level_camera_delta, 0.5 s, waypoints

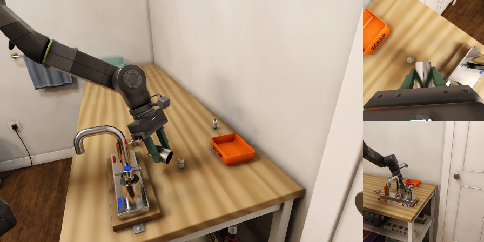R -74 370 552, 32 93 -17, -48 1 -88, 42. Camera 1262, -2 44 90, 100 5 0

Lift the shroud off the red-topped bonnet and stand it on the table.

R498475539534519551490
